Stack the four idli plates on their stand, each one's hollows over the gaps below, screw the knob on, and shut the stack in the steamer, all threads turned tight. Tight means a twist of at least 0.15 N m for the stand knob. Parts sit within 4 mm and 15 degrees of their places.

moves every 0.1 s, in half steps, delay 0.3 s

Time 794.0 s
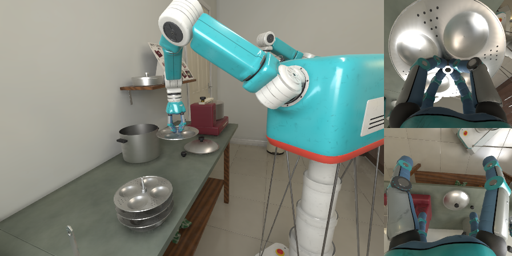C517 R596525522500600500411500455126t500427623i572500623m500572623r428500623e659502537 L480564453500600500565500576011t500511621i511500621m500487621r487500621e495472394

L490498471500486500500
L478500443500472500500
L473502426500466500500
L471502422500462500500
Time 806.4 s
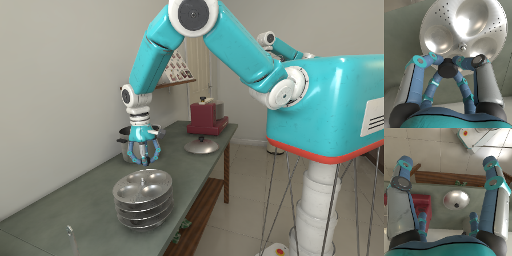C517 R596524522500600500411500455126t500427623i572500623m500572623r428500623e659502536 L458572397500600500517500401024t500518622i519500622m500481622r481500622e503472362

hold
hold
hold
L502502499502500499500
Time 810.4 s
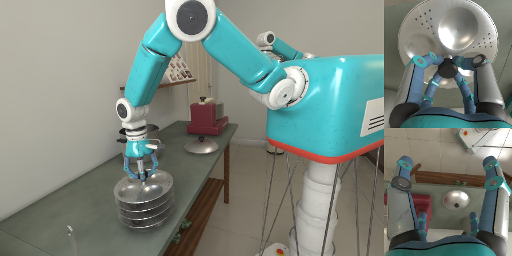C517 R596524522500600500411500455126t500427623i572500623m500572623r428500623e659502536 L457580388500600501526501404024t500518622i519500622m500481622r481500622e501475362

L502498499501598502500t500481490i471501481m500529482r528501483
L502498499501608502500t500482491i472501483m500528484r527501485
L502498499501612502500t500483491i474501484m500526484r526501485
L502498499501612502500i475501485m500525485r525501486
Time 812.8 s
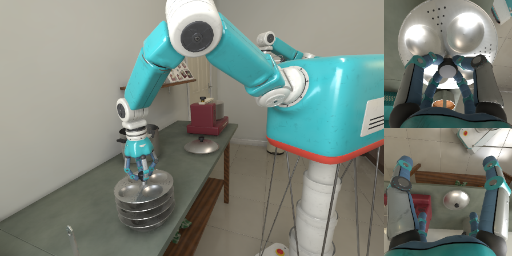C517 R596524522500600500411500455126t500427623i572500623m500572623r428500623e659502536 L457581389501600501591499540026t500519623i520500623m500480622r480500622e502482352

L502500499501560502500t500501500i501500500m500499500r499500500
L502500499500510500500t500502500i502500500m500498500r498500500e500506496
L502500499499460498500t500503500i503500500m500497500r497500500
L499498498499418498500t500504500i504500500m500496500r496500500
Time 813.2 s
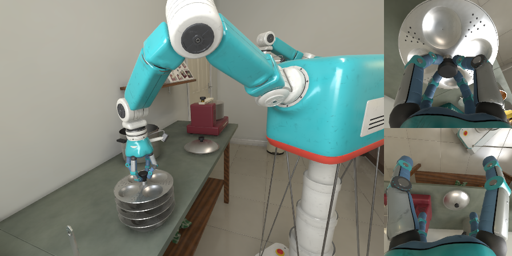C517 R596524522500600500411500455126t500427623i572500623m500572623r428500623e659502536 L457581389500600501596500471027t500520623i520500623m500479623r480500623e502483352

L499496498500392500500t500504500
L500496500500384500500m500499500
L500498500499382498500t500502500i502500500m500499500
L499498498501380497500r499500500
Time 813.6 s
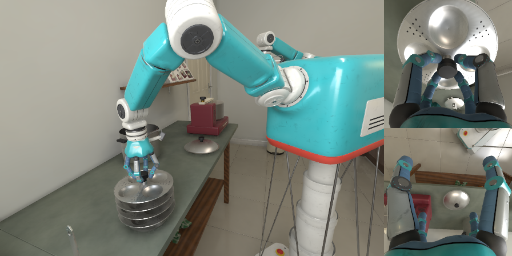C517 R596524522500600500411500455126t500427623i572500623m500572623r428500623e659502537 L457581388501600501600499497033t500523623i523500623m500476623r477500623e502483351

L499496498499380498500t500501500m500499500r499500500e501498502
L501496497499380498500i501500500
L502496499499380498500r499500500
L502498499499380498500
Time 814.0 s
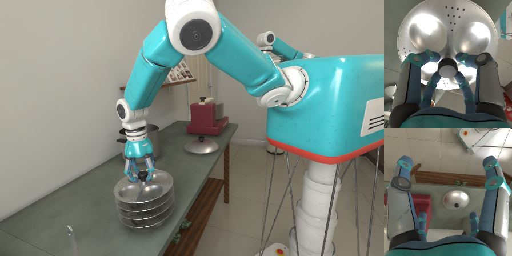C517 R596524522500600500411500455126t500427623i572500623m500572623r428500623e659502537 L457581388501600501558498582038t500526623i526500623m500474623r475500623e502481353

L500498500500382500500
L500498500499382498500e499496503
L502496499499380498500
L500498500499380498500
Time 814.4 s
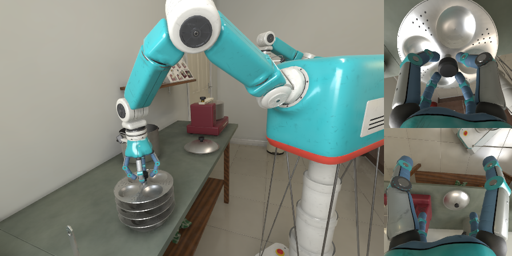C517 R596524522500600500411500455126t500427623i572500623m500572623r428500623e659502536 L457580388501600501483499599039t500526623i526500623m500474623r474500623e502480354

L502498499499380498500
L500498500499380498500
L501496497499382498500
L501496497499382498500e500496504
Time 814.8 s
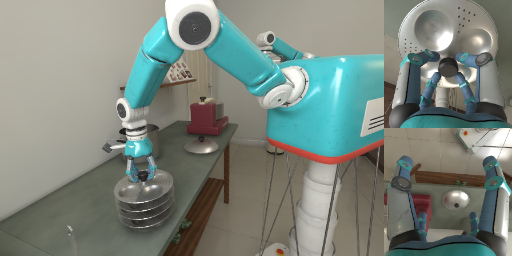C517 R596524522500600500411500455126t500427623i572500623m500572623r428500623e659502536 L457580389501600501408500539039t500526623i527500623m500474623r474500623e501479356

L500498500500380500500
L500498500499380498500
L502498499499380498500
L502496499499380498500
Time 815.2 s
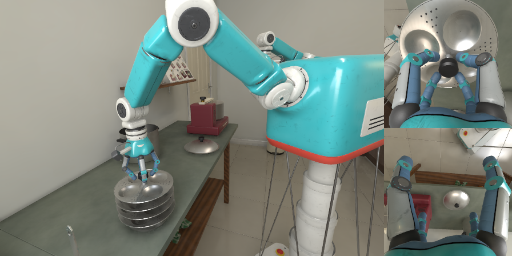C517 R596524522500600500411500455126t500427623i572500623m500572623r428500623e659502536 L457580388501600501411501454039t500526623i527500623m500474623r474500623e501478357

L501496497499380498500
L499498498499380498500e498496508
L500498500500386500500t500497500i496500500m500504500r503500500
L500498500500406500500t500496500i495500500r504500500
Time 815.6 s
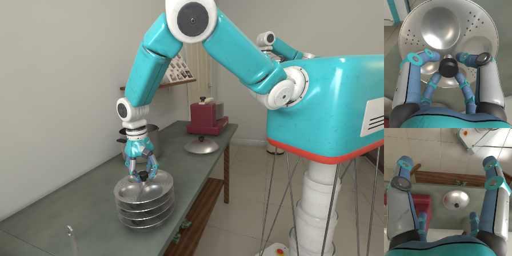C517 R596524522500600500411500455126t500427623i572500623m500572623r428500623e659502536 L457580389501600501470501405039t500526623i527500623m500474623r474500623e501476360

L501498497502432499500t500496500m500504500
L502498499502464499500t500496500i495500500m500504500r504500500
Li496500499m500504499r504500499
L500498500500498500500t500488495i482500492m500518492r517500492
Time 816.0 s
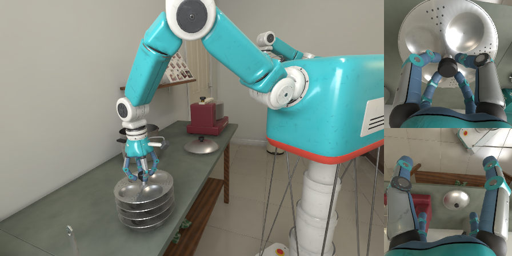C517 R596524522500600500411500455126t500427623i572500623m500572623r428500623e659502536 L457580389500600501554501416034t500523623i523500623m500476623r476500623e501474363

Lt500480489i471500482m500529482r528500483
Lm500528483
L501496497500506500500t500484491i475500485m500525485r524500486
L501496497500526500500t500484491m500525486
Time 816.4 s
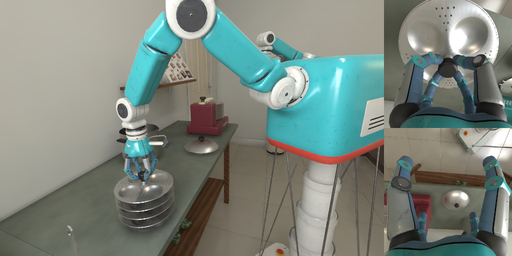C517 R596524522500600500411500455126t500427623i572500623m500572623r428500623e659502536 L457580389500600502562501422026t500519622i519500622m500480622r480500622e501474363

L501496497500550500500t500483491i474500485m500526485r525500486
L499496498501580502500t500483490i474500484m500526484r526500485
L499496498501606502500
L499496498501618502500
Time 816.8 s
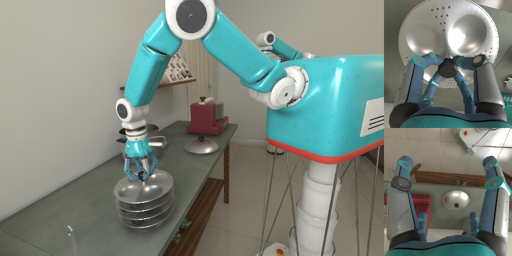C517 R596524522500600500411500455126t500427623i572500623m500572623r428500623e659502536 L457580389501600502551501414025t500519622i519500622m500480622r480500622e501474363

L500496500502618503500t500482490i473500483m500527484
L500494500502618503500i472500482m500528483r527500484e503510482
L500494500499620503500
L500496500499618503500
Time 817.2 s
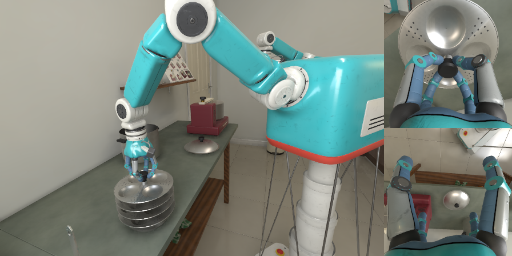C517 R596524522500600500411500455126t500427623i572500623m500572623r428500623e659502536 L457581388501600502477502403025t500519622i519500622m500480622r481500621e501476361

L502496499501618502500
L502496499501620502500
L502496499501618502500
L502496499501618502500
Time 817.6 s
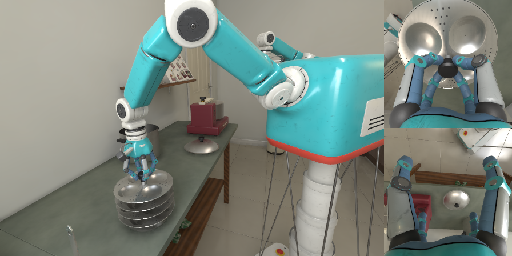C517 R596524522500600500411500455126t500427623i572500623m500572623r428500623e659502536 L457581389500600501410501456025t500519622i519500622m500480622r480500622e501478358

L502496499501620502500
L502496499501620502500i473500484e504508486
L502496499501618502500
L502496499503618501500
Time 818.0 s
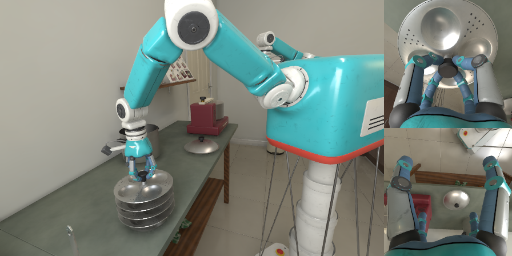C517 R596524522500600500411500455126t500427623i572500623m500572623r428500623e659502537 L457581389500600501409500542025t500519622i519500622m500480622r480500622e501479356

L502496499501620502500
L502494499501620502500m500527484r526500484
L502494499501618502500
L502496499503618501500
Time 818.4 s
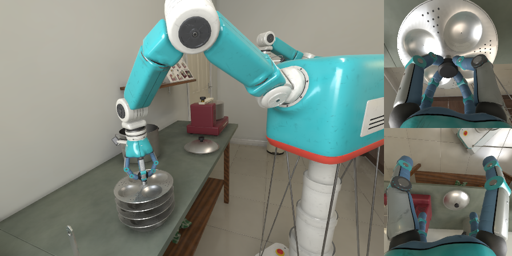C517 R596524522500600500411500455126t500427623i572500623m500572623r428500623e659502537 L457581389501600501474499597025t500519622i519500622m500481622r480500622e501481354

L502496499503618501500e503508489
L502496499501620502500
L502496499501620502500
L502496499501618502500
